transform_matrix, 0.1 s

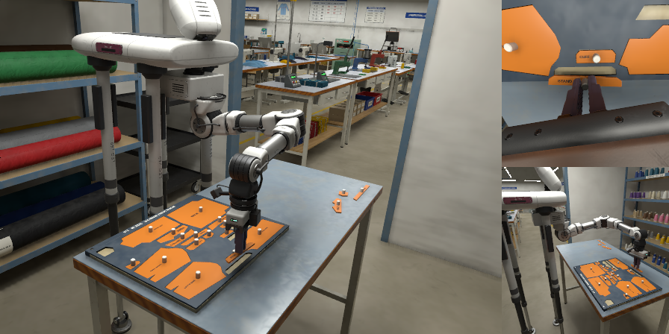R 647 -385 67, 0 0 -100, -21 98 0, 11. Base. Camera 1100 -1129 622, -47 81 -35, 85 52 6
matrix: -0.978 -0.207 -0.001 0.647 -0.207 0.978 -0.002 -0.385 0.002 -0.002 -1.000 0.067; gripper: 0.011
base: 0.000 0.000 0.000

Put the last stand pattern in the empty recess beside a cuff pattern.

matrix: -0.967 -0.255 -0.001 0.645 -0.255 0.967 -0.002 -0.385 0.002 -0.002 -1.000 0.048; gripper: 0.000
